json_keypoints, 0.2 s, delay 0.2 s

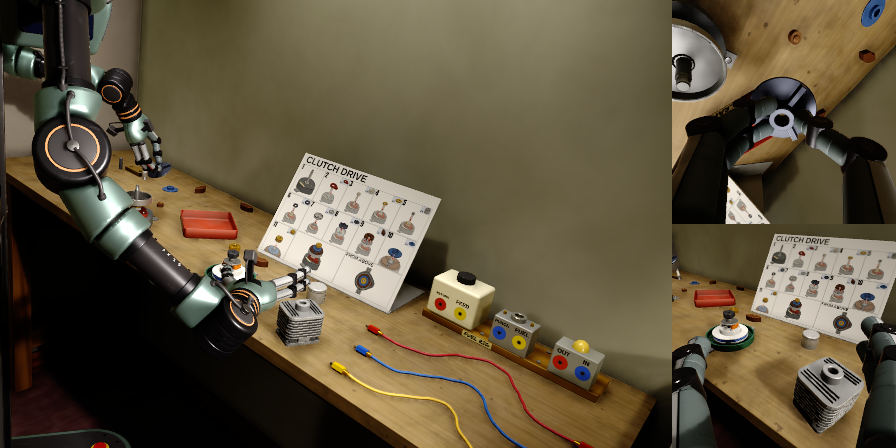R 405 -319 139, 49 87 -7, 87 -48 14, 126, tips 0 -75 146, 12 74 147, -12 74 147. L 263 328 153, 47 22 -85, 39 81 43, 15, tips 0 17 145, 12 -14 147, -12 -16 147. Base. Camera 106 -1242 599, 39 86 -33, 92 -35 17
{"right": {"points": [346.1, -423.3, 147.6, 341.7, -284.2, 128.3, 468.3, -354.0, 149.5], "thumb": [0.0, -74.9, 145.6], "index": [11.5, 73.6, 146.7], "middle": [-11.5, 73.6, 146.7]}, "left": {"points": [206.5, 301.6, 255.5, 270.2, 341.8, 160.4, 256.5, 313.6, 145.7], "thumb": [0.0, 16.7, 145.3], "index": [11.5, -13.8, 146.9], "middle": [-11.5, -16.2, 146.9]}, "base": [0.0, 0.0, 0.000]}

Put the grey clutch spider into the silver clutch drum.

{"right": {"points": [347.0, -426.9, 145.9, 342.5, -287.7, 127.1, 469.2, -357.5, 147.8]}, "left": {"points": [207.5, 297.9, 256.9, 268.4, 332.5, 159.0, 260.3, 315.8, 150.2], "thumb": [0.0, 8.4, 142.4], "index": [11.5, -7.0, 144.6], "middle": [-11.5, -9.0, 144.6]}, "base": [0.3, -0.3, 0.000]}
